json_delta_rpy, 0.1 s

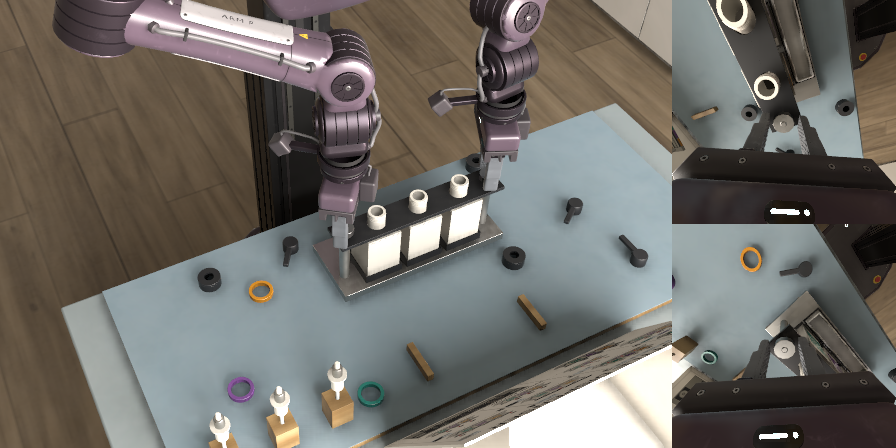R 428 -160 985, 0 0 -100, -79 62 1, 38. L 429 85 987, 0 0 -100, -90 43 0, 38. Base. Camera 1178 -545 1933, -60 30 -74, 45 89 -1

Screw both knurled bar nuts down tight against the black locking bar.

{"right": {"position": {"x": 0.4, "y": 0.1, "z": 0.6}, "rotation": {"roll": 0.2, "pitch": 0.0, "yaw": 11.8}}, "left": {"position": {"x": 0.5, "y": -0.4, "z": 0.2}, "rotation": {"roll": 0.0, "pitch": 0.0, "yaw": 9.0}}}
